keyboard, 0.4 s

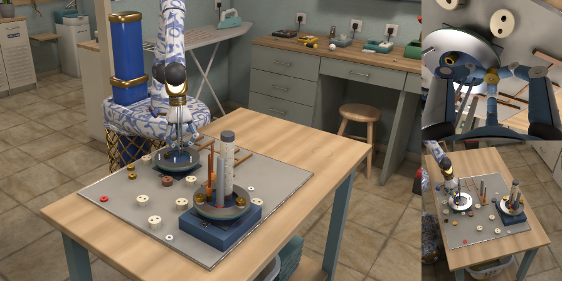R -94 647 1252, 7 99 -16, 74 6 67, 19, tips 0 -18 132, 15 9 132, -14 9 131. Base. Camera 1538, 1 45 90, 100 -1 0

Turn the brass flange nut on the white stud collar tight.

> e20 x15
